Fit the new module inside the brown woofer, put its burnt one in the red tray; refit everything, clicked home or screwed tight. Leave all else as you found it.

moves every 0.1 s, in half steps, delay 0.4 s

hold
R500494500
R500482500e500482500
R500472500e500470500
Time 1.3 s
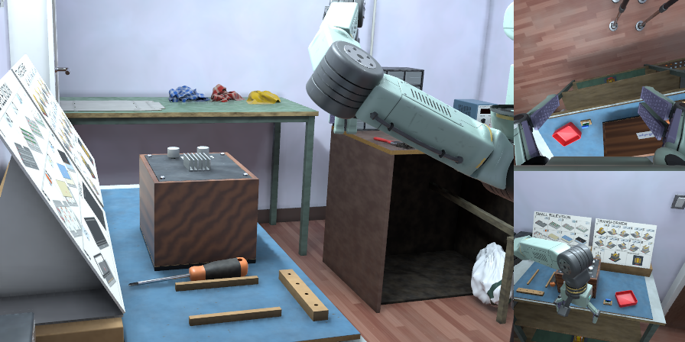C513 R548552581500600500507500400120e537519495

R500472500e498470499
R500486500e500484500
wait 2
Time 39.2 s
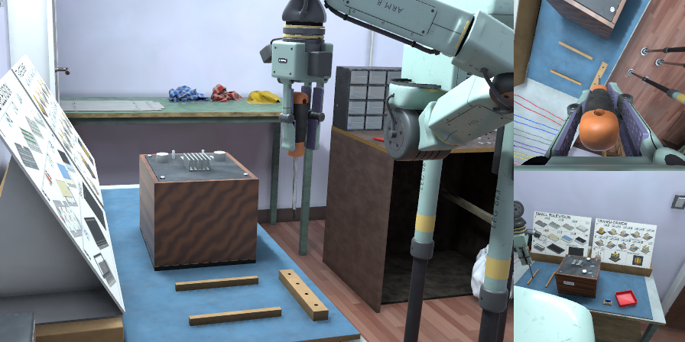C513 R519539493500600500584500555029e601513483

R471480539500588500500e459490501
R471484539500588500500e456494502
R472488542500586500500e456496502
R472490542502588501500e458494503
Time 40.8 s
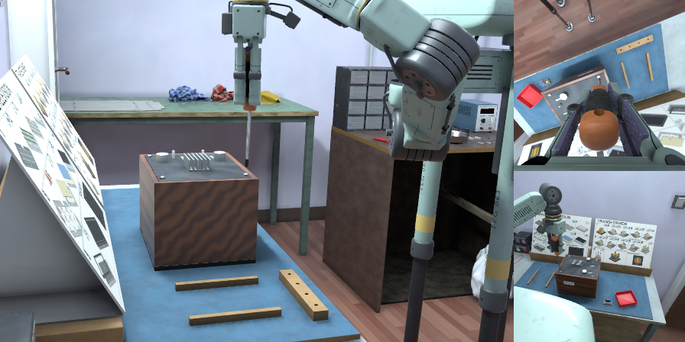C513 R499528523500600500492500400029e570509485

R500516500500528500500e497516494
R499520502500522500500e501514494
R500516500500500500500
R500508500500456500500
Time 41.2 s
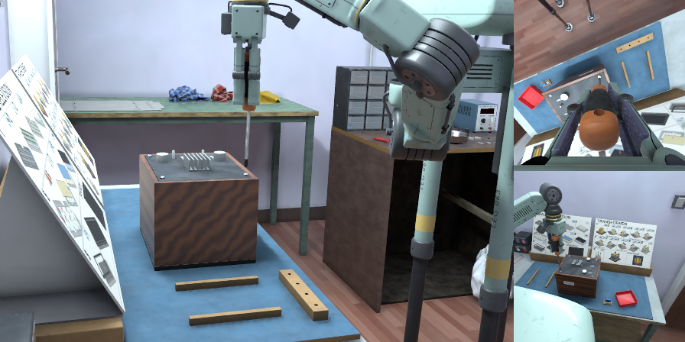C513 R499528523501600500491500400029e569510485

R501504498500414500500
R499504497500392500500
R499504497498390499500e522470514
R500502500498390499500e504490505
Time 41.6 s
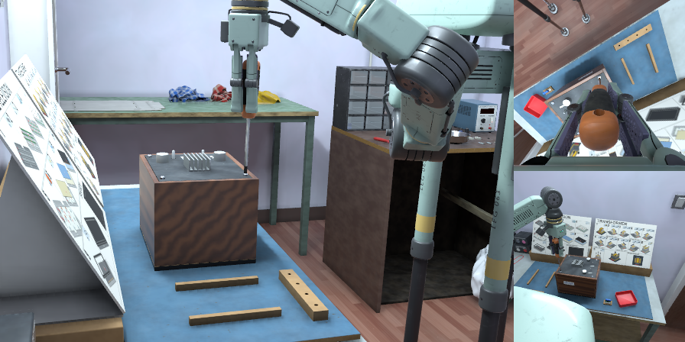C513 R499532523501600500480500402029e569512484

R501502498498388499500e501502498
R501502498500392500500e503500499
R501502498500392500500e504500500
R501502498500388500500e501502498
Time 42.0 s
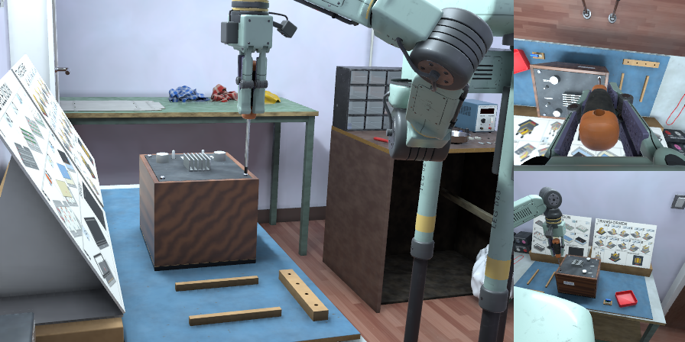C513 R499532523500600501547500412029e575505487

R501502498500390500500e499504497
R501502498500390500500e502500501
R500502500498390499500e504498502
R500502500498388499500e500500500
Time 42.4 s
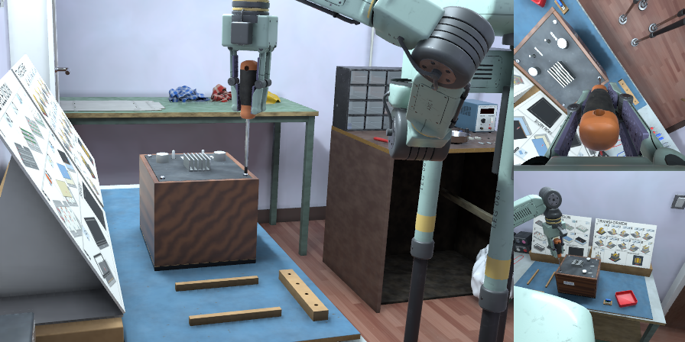C513 R499532522500600501599500484029e575505487

R502502501500390500500e499502497
R502502501500392500500e497508496
R500502500500390500500e496504498
R500502500501388498500e498502499
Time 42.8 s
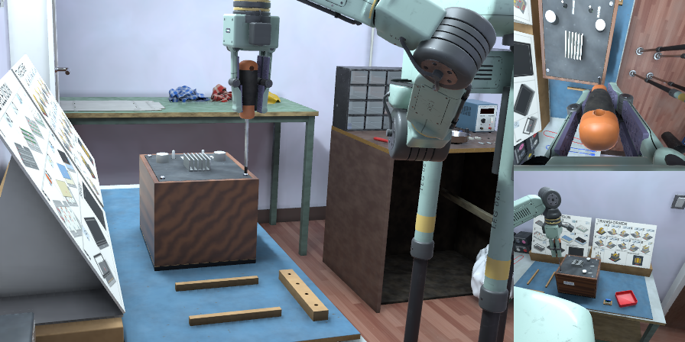C513 R500532522500600501579500561029e576505487

R500502500500392500500e498502499
R501502503500392500500e498504499
R499502502500392500500e499498502
R499502502500390500500e499496502
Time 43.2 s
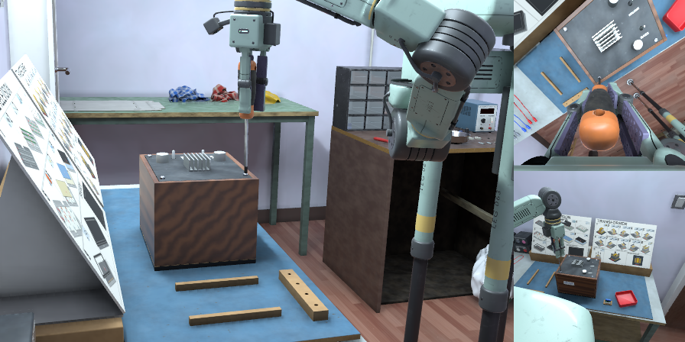C513 R500532522499600500510500599029e575505486

R500502500500390500500e498502499
R500502500500390500500e496504498
R497502501500390500500e497498501
R497502501500390500500e499496502
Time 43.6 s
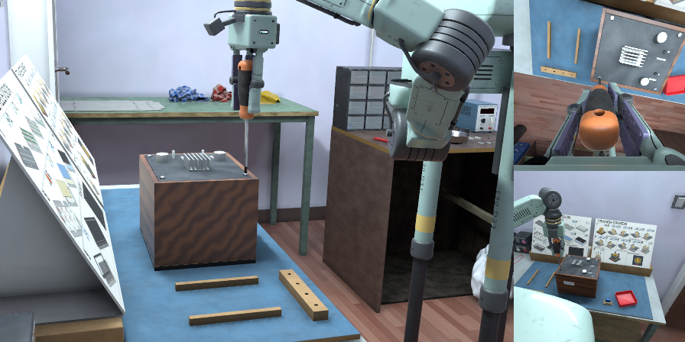C513 R500532523499600500444500583029e575505487

R498502499500390500500e496502500
R498502499500390500500e499498502
R498502499500398500500e503494504
R500502500500434500500
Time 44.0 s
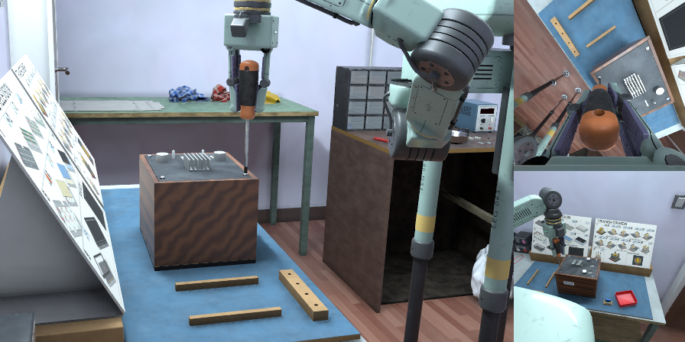C513 R500532523500600500401500516029e575505487

hold
R500502500500496500500
hold
R498502499498502499500
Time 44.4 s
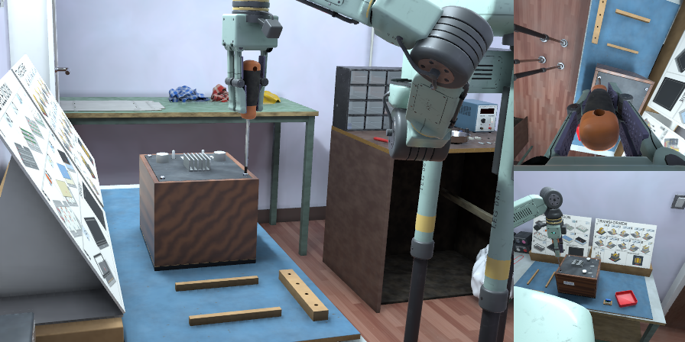C513 R499532523500600500419500441029e575504487

R500496500498510499500
R500492500500526500500
R500492500500558500500e476530485
R500496500500588500500e471540483
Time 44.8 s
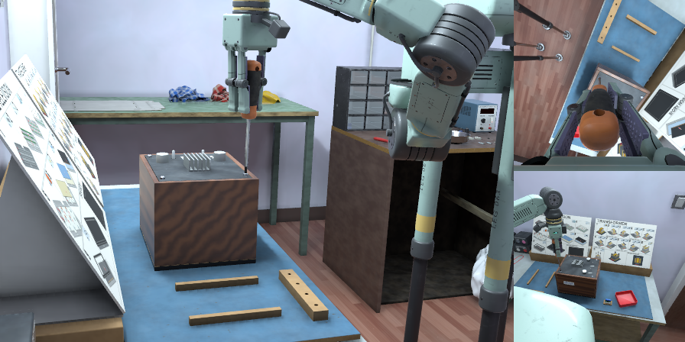C513 R499532523500600500426500433029e576504488

R500500500500602500500e483526489
R503500499500606500500e496510495
R502498501500606500500e499504497
R500500500500604500500e501502498
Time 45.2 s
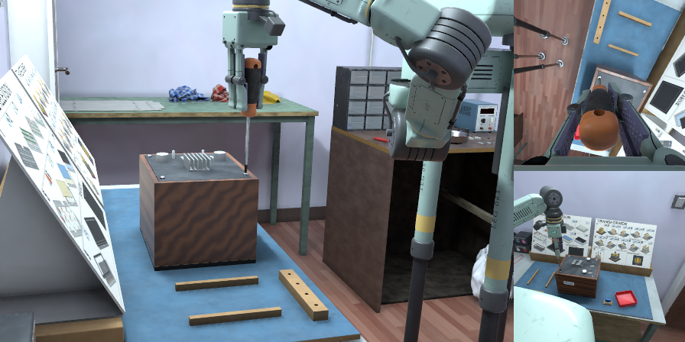C513 R500531523500600500413500450029e573506486

R500500500500606500500e506496501
R501500498500606500500e508494502
R501500498500604500500e503500499
R501500498500606500500e501502498
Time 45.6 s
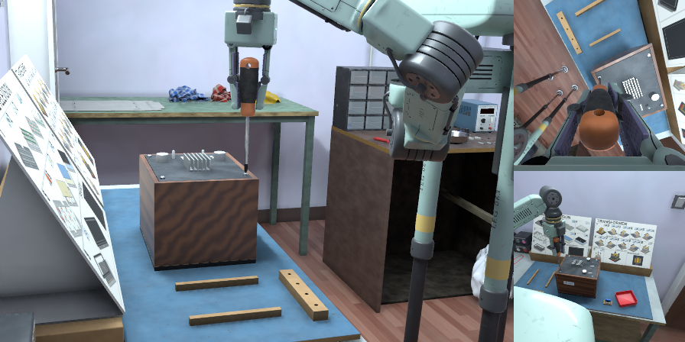C513 R500531523500600500403500524029e571510485

R500500500500606500500e498504499
R500498500500606500500e498504499
R500498500500608500500e498502499
R499500497500606500500e502496501
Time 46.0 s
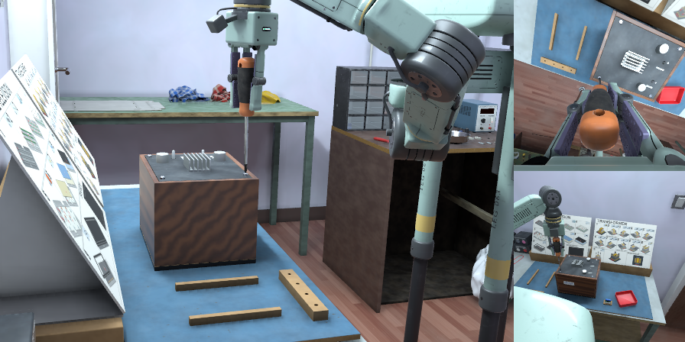C513 R500531523500600500447500585029e571510485

R498500499500604500500e504496502
R498500499500606500500e502498501
R500500500500604500500e500500500
R500500500500606500500e489514494
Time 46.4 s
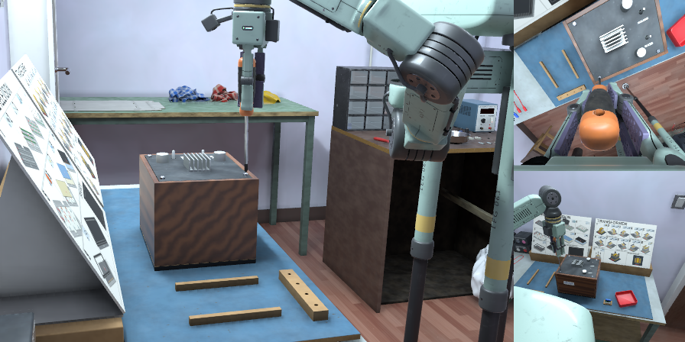C513 R500531522500600500523500597029e571510485

R500500500500606500500e485516494
R497500501500608500500e490508497
R498498499500606500500e497500501
R500498500500606500500e499498502
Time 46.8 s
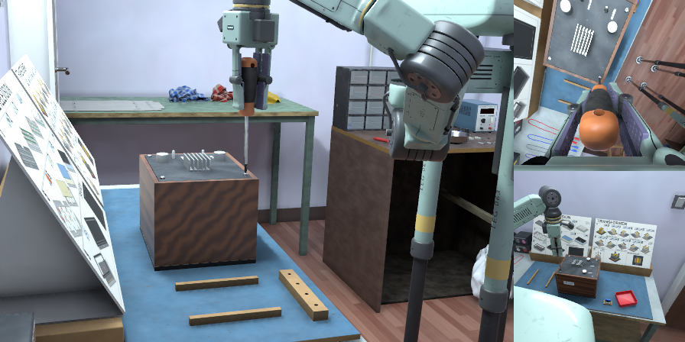C513 R500531522500600500584500554029e571510485

R500500500500604500500e499496502
R499500502500600500500e499498502
R499506502500578500500e498504499
R500510500500544500500
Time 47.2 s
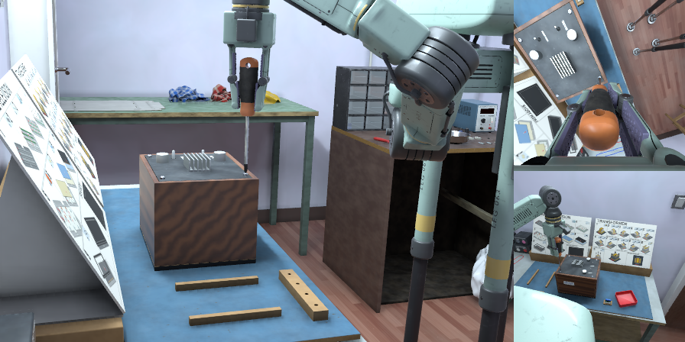C513 R499531522500600501597500478029e569512484

R500508500500480500500e515482506
R501502498498422499500
R501502498498392499500e532458517
R501502498498388499500e524468515
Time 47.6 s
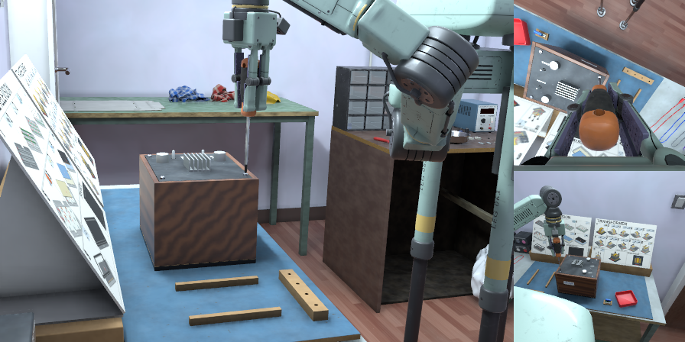C513 R499531523500600500558500419029e569513484

R501502498500392500500e511488506
R501502498500390500500e503502499
R500502500498390499500e497506496
R500502500498388499500e496504498
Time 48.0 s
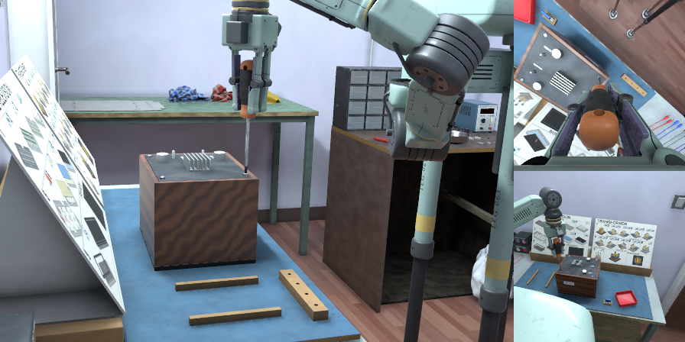C513 R499532522500600501588500453029e574507486

R502502501500390500500e503500499
R503502499500388500500e506498501
R502502501500388500500e501502498
R500502500500390500500e498504499
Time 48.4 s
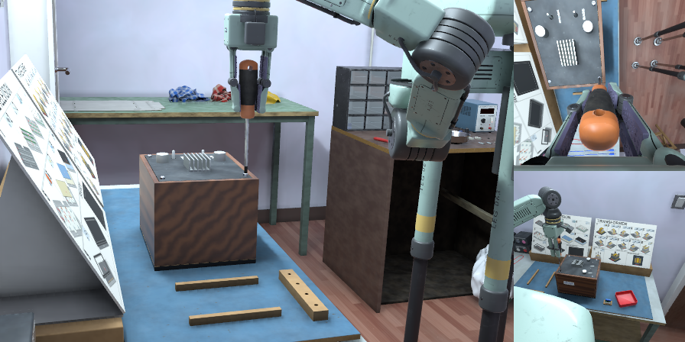C513 R499532522500600500591500541029e575505487

R500502500500390500500e499498502
R500502500500390500500e501496503
R499502502500390500500e498500499
R499502502500390500500e496502500
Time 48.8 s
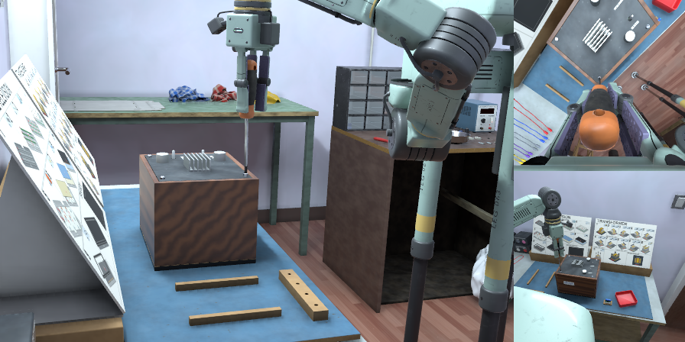C513 R500532522499600500542500591029e576505487

R499502502500390500500e499498502
R499502502500388500500e495506497
R497502501500388500500e491508495
R497502501500390500500e494502499
